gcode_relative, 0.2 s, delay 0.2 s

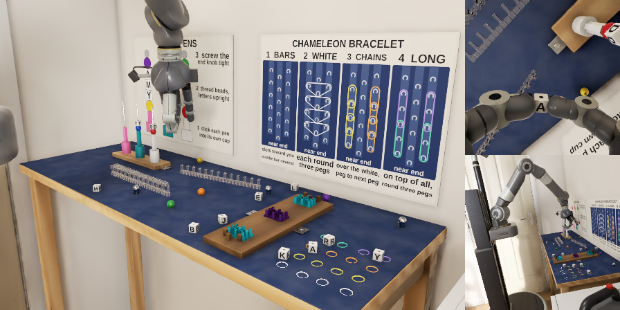R 614 34 119, 10 6 -99, 81 57 11, 10, tips 0 -19 158, 30 107 170, 0 14 160, -30 106 171. Base. Camera -156 -706 336, 78 57 -26, 59 -81 0

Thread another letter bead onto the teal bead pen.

G91 G1 X-26.1 Y27.0 Z25.0 A0.1 B0.0 C5.8 S0.0
